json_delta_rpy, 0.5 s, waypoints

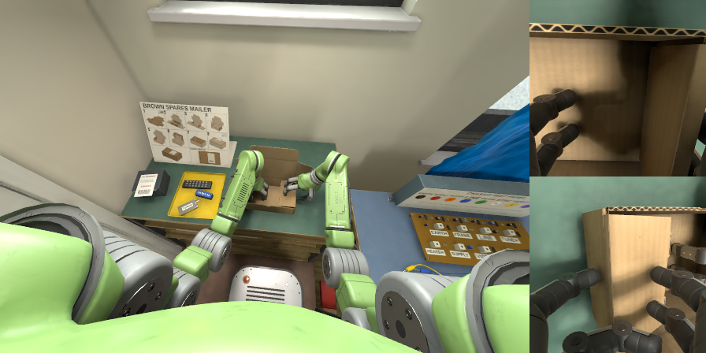R 474 -85 69, 1 43 -90, 3 90 43, 45, tips 18 -23 146, 18 38 147, -18 36 146, -18 23 104. L 476 96 18, 0 1 -100, 2 100 1, 75, tips 18 46 147, 18 -46 147, -18 -46 147, -18 46 147. Base. Head 6 57. Camera 99 7 769, 54 5 -84, 10 -99 0

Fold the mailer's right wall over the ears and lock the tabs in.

{"right": {"position": {"x": -1.9, "y": 3.2, "z": -12.3}, "rotation": {"roll": -17.5, "pitch": -13.2, "yaw": -0.1}, "grip": 0.33, "thumb": {"thumb_x": 0.0, "thumb_y": 3.5, "thumb_z": -3.6}, "index": {"index_x": 0.0, "index_y": -1.3, "index_z": 0.9}, "middle": {"middle_x": 0.0, "middle_y": 2.2, "middle_z": 1.0}, "ring": {"ring_x": 0.0, "ring_y": -0.9, "ring_z": -6.4}}, "left": {"position": {"x": -1.9, "y": 1.0, "z": -9.8}, "rotation": {"roll": 1.8, "pitch": 0.2, "yaw": 0.3}, "grip": 0.64, "thumb": {"thumb_x": 0.0, "thumb_y": -0.2, "thumb_z": 0.0}, "index": {"index_x": 0.0, "index_y": -5.3, "index_z": 0.8}, "middle": {"middle_x": 0.0, "middle_y": -4.5, "middle_z": 0.3}, "ring": {"ring_x": 0.0, "ring_y": -0.2, "ring_z": 0.0}}, "base": {"forward": 0.0, "left": -0.1, "turn_left": 0.0}, "head": {"pan": -0.1, "tilt": 0.0}}
